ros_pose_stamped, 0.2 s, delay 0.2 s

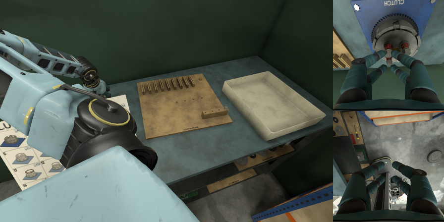R 434 -259 274, 0 0 -100, -30 -95 0, 15, tips 19 -16 131, 19 15 131, -19 16 131, -19 -16 131. L 112 691 124, 9 36 -93, -95 31 3, 11, tips 19 13 131, 19 -14 131, -19 -10 131, -19 12 131. Base. Head 58 49. Camera 92 68 638, 34 56 -75, 85 -52 0
right_pose: {position: {x: 0.4338, y: -0.2588, z: 0.2737}, orientation: {x: 0.989, y: -0.150, z: 0.002, w: 0.001}}
right_gripper: {position: 0.0147}
right_thumb: {thumb_x: 0.0186, thumb_y: -0.0156, thumb_z: 0.1306}
right_index: {index_x: 0.0186, index_y: 0.0154, index_z: 0.1310}
right_middle: {middle_x: -0.0186, middle_y: 0.0158, middle_z: 0.1307}
right_ring: {ring_x: -0.0186, ring_y: -0.0156, ring_z: 0.1307}
left_pose: {position: {x: 0.1116, y: 0.6906, z: 0.1240}, orientation: {x: -0.576, y: 0.795, z: 0.124, w: 0.146}}
left_gripper: {position: 0.0110}
left_thumb: {thumb_x: 0.0186, thumb_y: 0.0131, thumb_z: 0.1311}
left_index: {index_x: 0.0186, index_y: -0.0142, index_z: 0.1313}
left_middle: {middle_x: -0.0186, middle_y: -0.0104, middle_z: 0.1308}
left_ring: {ring_x: -0.0186, ring_y: 0.0121, ring_z: 0.1312}
base: {forward: 0.0000, left: 0.0000, turn_left: 0.000}
head: {pan: 1.020, tilt: 0.850}

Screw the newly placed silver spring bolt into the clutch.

right_pose: {position: {x: 0.4331, y: -0.2593, z: 0.2737}, orientation: {x: 0.989, y: -0.150, z: 0.002, w: 0.001}}
right_thumb: {thumb_x: 0.0186, thumb_y: -0.0156, thumb_z: 0.1304}
right_index: {index_x: 0.0186, index_y: 0.0152, index_z: 0.1309}
right_ring: {ring_x: -0.0186, ring_y: -0.0153, ring_z: 0.1303}
left_pose: {position: {x: 0.1209, y: 0.6804, z: 0.1249}, orientation: {x: -0.085, y: 0.977, z: 0.033, w: 0.194}}
left_gripper: {position: 0.0000}
left_thumb: {thumb_x: 0.0186, thumb_y: -0.0066, thumb_z: 0.1216}
left_index: {index_x: 0.0186, index_y: 0.0134, index_z: 0.1162}
left_middle: {middle_x: -0.0186, middle_y: 0.0142, middle_z: 0.1173}
left_ring: {ring_x: -0.0186, ring_y: -0.0119, ring_z: 0.1176}
base: {forward: 0.0001, left: 0.0000, turn_left: 0.000}
head: {pan: 1.019, tilt: 0.850}
